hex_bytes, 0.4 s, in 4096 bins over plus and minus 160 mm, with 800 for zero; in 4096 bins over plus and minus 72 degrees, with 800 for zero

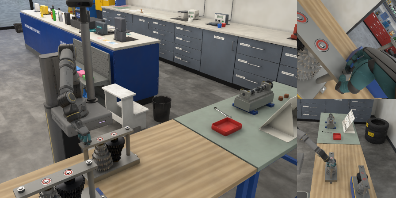R -292 727 1108, -2 100 0, 68 1 -73, 16, tips 14 19 91, 14 59 92, 5 36 62. Base. Camera 1733, 0 41 91, 100 0 0

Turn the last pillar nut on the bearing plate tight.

8018077FF7FA7F931ACD0800800800800800800800800800800800800
